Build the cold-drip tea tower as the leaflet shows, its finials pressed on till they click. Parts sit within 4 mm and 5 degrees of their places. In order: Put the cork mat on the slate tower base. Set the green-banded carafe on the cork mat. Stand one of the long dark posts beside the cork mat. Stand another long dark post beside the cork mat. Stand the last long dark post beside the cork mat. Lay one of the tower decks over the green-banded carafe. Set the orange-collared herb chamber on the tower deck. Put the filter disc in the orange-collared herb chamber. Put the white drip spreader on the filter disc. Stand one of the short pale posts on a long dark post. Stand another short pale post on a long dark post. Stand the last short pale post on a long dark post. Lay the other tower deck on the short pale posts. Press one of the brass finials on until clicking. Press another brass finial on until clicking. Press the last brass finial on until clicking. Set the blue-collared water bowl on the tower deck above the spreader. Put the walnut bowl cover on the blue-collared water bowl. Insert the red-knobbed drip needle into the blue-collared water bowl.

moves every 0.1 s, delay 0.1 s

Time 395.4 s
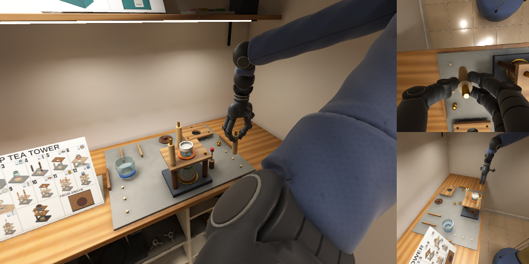C531 R543608424501600500406501466013t500482675i515517677m485518678e618480356 E438532

R458468481
R458471480
R459476480499499500500
R461481482
R468489485
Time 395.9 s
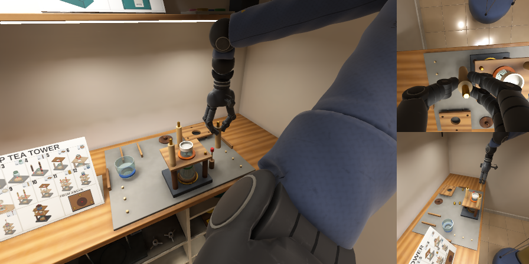C531 R521592414501600500406501466013t500482675i515517677m485518678e611475360 E438532

R475498488
R486505493
R494510496
hold
R500501498
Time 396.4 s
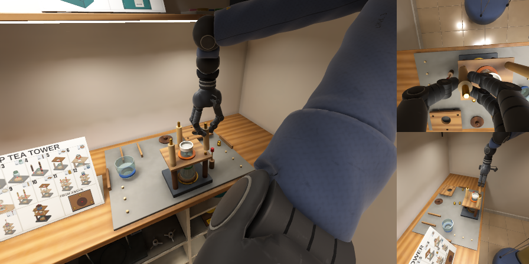C531 R510593409501600500406501466013t500482675i515517677m485518678e606476367 E438532

hold
hold
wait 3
R501498498
hold
hold
